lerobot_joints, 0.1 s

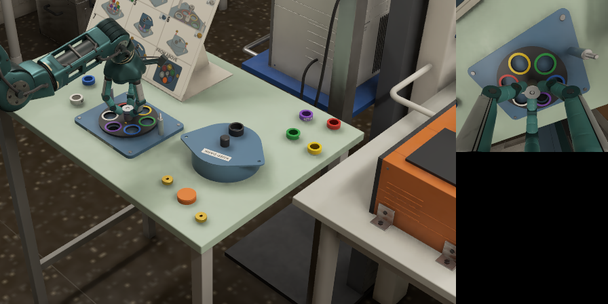R joints -9 16 82 22 -65 146, 521 107 931, -1 0 -100, -76 -64 1, 21, tips 0 -19 152, 17 10 152, -16 9 152. Torso joints 843. Base. Camera -207 -1254 1979, 48 63 -61, 80 -60 1
{"j1.pos": -8.9, "j2.pos": 16.3, "j3.pos": 82.0, "j4.pos": 21.7, "j5.pos": -65.1, "j6.pos": 145.6, "grip.pos": 14, "thumb_x.pos": 0.0, "thumb_y.pos": -18.6, "thumb_z.pos": 152.2, "index_x.pos": 17.0, "index_y.pos": 9.8, "index_z.pos": 152.1, "middle_x.pos": -16.0, "middle_y.pos": 9.3, "middle_z.pos": 151.9, "t1.pos": 843.2, "forward.pos": 0.0, "left.pos": 0.0, "turn_left.pos": 0.0}

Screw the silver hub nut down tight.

{"j1.pos": -11.6, "j2.pos": 14.6, "j3.pos": 84.6, "j4.pos": 9.0, "j5.pos": -60.4, "j6.pos": 166.3, "grip.pos": 5, "thumb_x.pos": 0.0, "thumb_y.pos": -14.6, "thumb_z.pos": 150.2, "index_x.pos": 12.0, "index_y.pos": 6.8, "index_z.pos": 150.1, "middle_x.pos": -11.0, "middle_y.pos": 6.3, "middle_z.pos": 149.9, "t1.pos": 843.3, "forward.pos": -0.2, "left.pos": 0.0, "turn_left.pos": 0.0}
